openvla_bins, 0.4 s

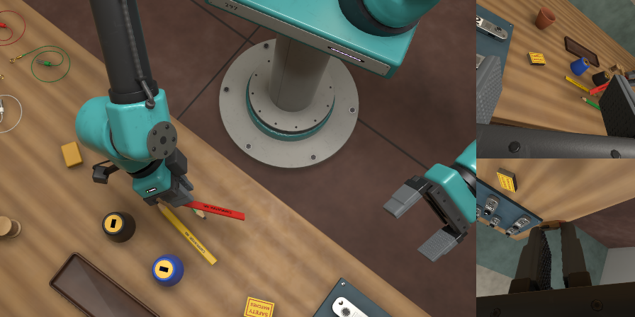R -98 60 816, 44 56 71, -8 -76 65, 14. L 276 113 750, -74 67 1, -64 -70 -31, 94. Camera 1755, 0 -26 -96

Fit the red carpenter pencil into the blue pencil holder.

117 148 107 113 80 103 0 128 128 128 128 128 128 255
